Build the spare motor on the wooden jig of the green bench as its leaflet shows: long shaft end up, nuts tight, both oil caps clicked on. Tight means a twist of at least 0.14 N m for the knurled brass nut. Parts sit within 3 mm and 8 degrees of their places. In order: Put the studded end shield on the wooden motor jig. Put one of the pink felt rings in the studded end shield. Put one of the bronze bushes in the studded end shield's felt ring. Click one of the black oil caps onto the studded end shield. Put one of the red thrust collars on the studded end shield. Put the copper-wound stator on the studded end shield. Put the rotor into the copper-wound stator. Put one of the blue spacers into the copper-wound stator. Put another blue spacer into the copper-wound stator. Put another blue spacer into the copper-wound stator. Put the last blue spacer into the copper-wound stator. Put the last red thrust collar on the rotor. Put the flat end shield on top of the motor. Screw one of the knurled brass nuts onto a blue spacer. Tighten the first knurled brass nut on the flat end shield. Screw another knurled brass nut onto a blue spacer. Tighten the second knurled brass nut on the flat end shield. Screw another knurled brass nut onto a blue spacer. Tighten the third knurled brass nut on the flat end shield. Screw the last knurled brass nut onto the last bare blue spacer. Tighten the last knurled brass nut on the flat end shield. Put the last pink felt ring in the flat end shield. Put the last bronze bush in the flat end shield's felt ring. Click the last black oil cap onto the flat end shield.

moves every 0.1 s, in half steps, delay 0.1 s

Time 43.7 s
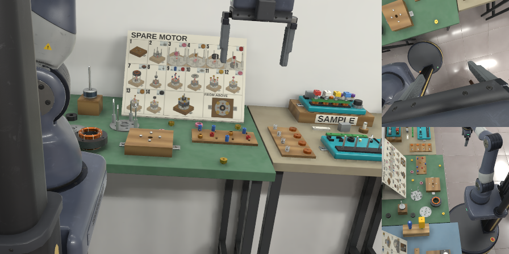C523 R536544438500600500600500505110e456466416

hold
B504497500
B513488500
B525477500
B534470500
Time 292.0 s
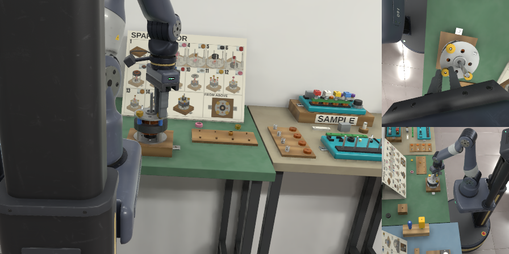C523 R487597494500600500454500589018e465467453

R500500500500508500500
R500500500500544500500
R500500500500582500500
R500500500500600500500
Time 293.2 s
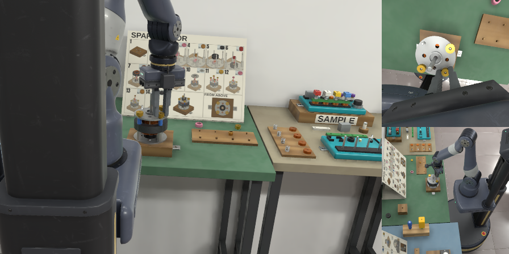C523 R488597494500600500597500526018e465467453

R500500498500602500500
R500500498500602500500
R500500498500604500500
R500500498500604500500
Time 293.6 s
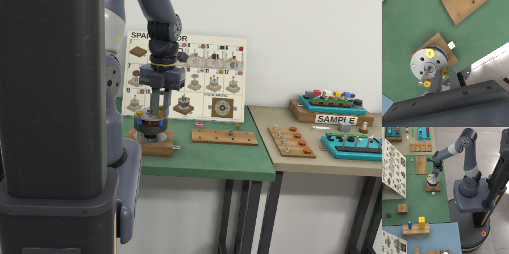C523 R488597494500600501587500451018e465467453

R500500498500604500500
R500500498500604500500
R498500500500604500500
R500500500500604500500
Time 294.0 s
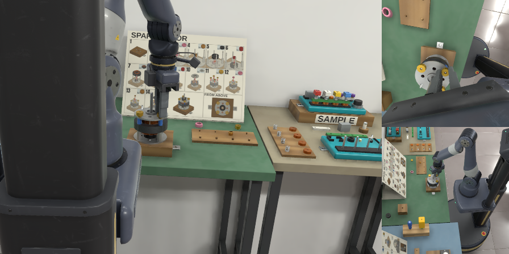C523 R488597494501600501528500404018e465467453

R500500500500606500500
R500500500500608500500
R500500500500606500500
R500500500500606500500
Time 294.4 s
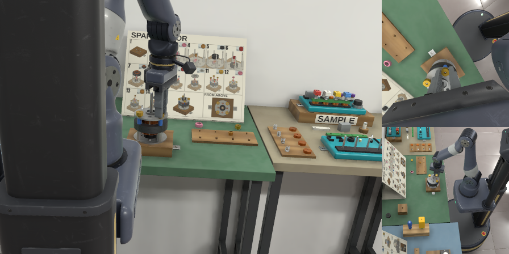C523 R488597494501600500452500413020e465467453

R500500500502598500500
R500500500502560500500
R500500500500522500500
hold
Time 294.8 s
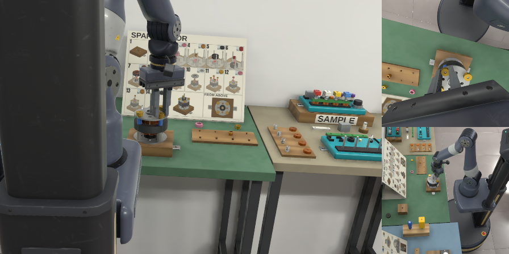C523 R487597494500600501412501452019e465467453

hold
hold
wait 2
R500500498500538500500
R500500498500576500500
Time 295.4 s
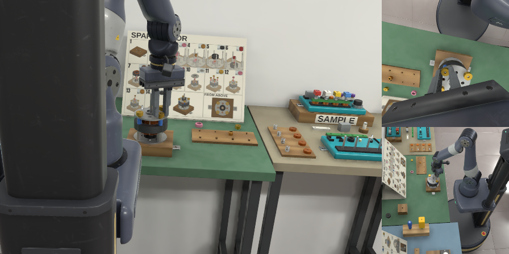C523 R488597494500600500408501462019e465467453

R500500500500588500500
R500500500500582500500
R500500500500552500500
hold
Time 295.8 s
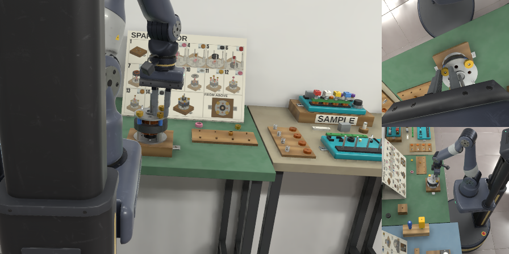C523 R488597494500600500401500515018e465467453

hold
hold
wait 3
R500500498500502500510
R500500498500502500508
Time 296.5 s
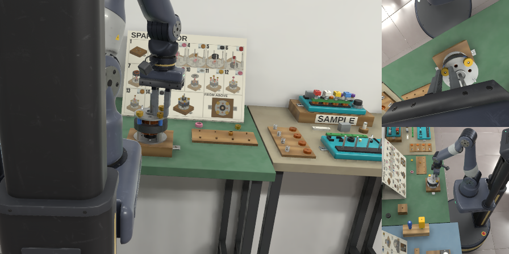C523 R488597494500600500401500517022e465467453

R500500500
hold
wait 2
R500480500500488500500
R502460500500474500500
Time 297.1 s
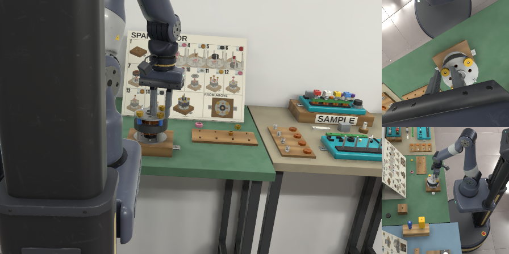C523 R487596494500600500401500517026e464467452

R513448508500454500500
R525446521500434500505
R544464539500420500500
R558490550500414500500
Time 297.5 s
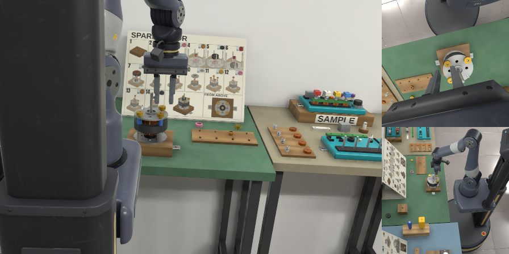C523 R491585497501600501403501477031e463466447

R567514557500410500500
R567528557500408500500
R567534555500406500500
R565536553500406500500
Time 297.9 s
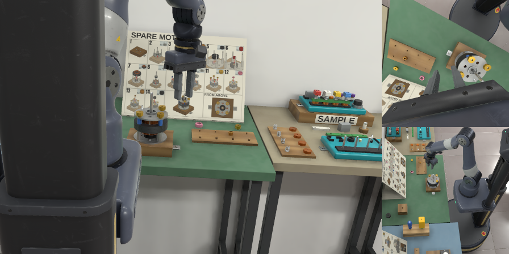C523 R506589509500600500439500421031e474471461

R563538555500406498500
R561536554500408498500
R563536553502408500500
R565538555502406500500
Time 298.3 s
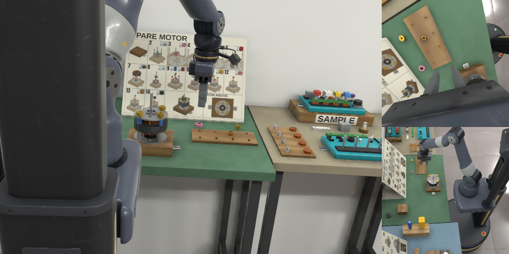C523 R520597521500600500505500400031e485481474

R565538555502406498500
R563536555500406498500
R563536553500408498500
R563536553500408498500
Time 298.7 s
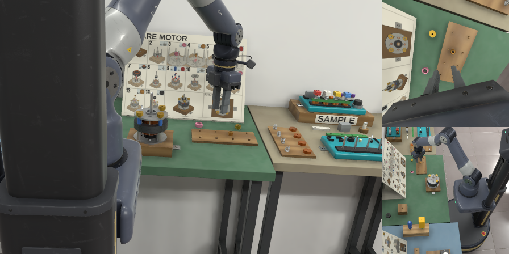C523 R534606533500600500569500427031e495493484

R563538553502406500500
R558538550502412500500
R538536534500430498500
R519532518500452498500
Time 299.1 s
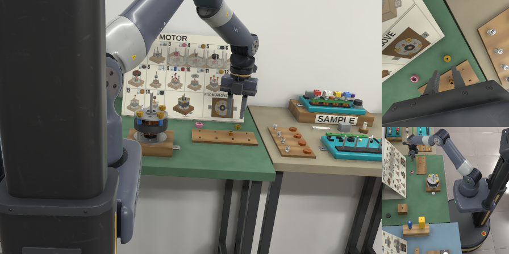C523 R548615543500600500599500485031e503508491

R507518507502476498500
R502504500502492500500
R498498498
hold
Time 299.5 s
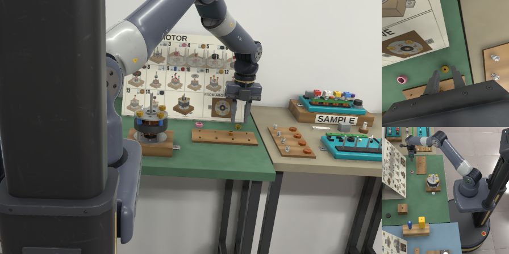C523 R549618545500600500600500502031e504510492

hold
hold
R498496498
hold
hold
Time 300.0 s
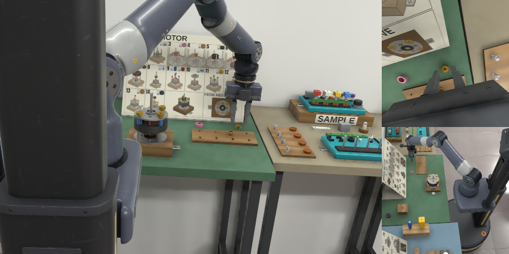C523 R549618545500600500600500502031e504510492

R498498498
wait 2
R498510500
R498520500
R498522498
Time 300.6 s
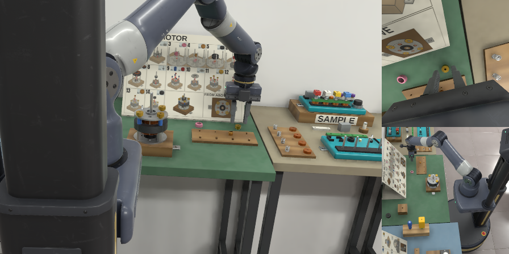C523 R549620545500600500600500502031e504510492

R498518498
hold
R500502500
R500498500500500498469
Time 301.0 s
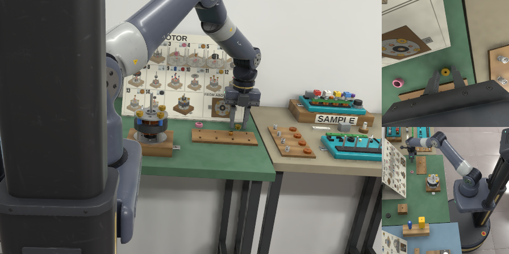C523 R549623545500600500600500502031e505512493

hold
hold
hold
hold
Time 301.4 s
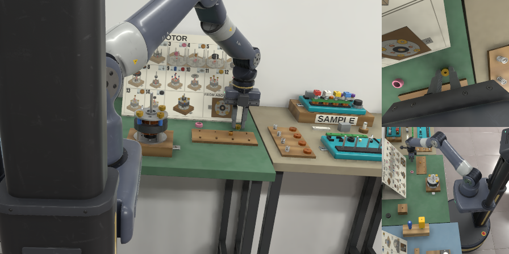C523 R549623545501600500600499502019e505512493

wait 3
R498480498500490500500
R493458495500478500500
R472440485500456500500
R448434472500432500500
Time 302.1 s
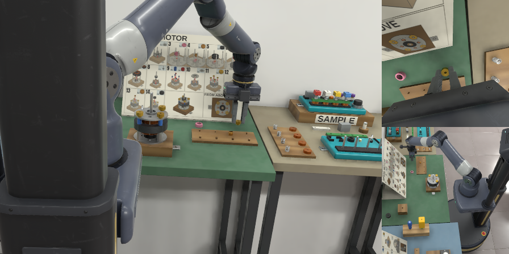C523 R548617544501600500599499513019e504509492

R428440462500418500500
R417456456498416500500
R409464452498416502500
R407466452500414502500
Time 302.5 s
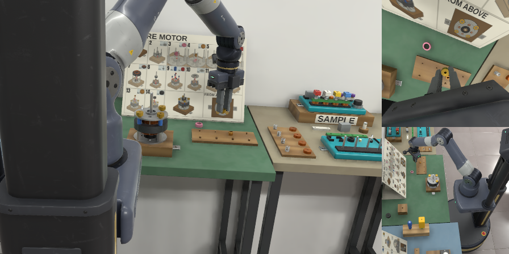C523 R529605535501600500568499574019e491490483

R409466452500414500500
R409468452500414500500
R409468452500416502500
R409468452498416502500
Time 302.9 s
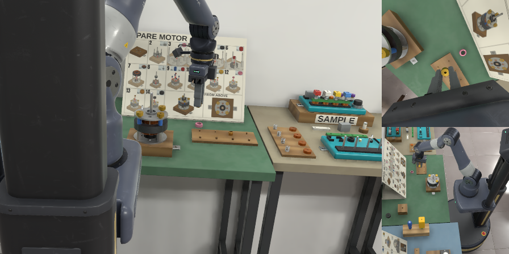C523 R509598526501600501510499600019e478478474

R409466452498414500500
R409466452500414500500
R409468452500414502500
R411470453500416502500
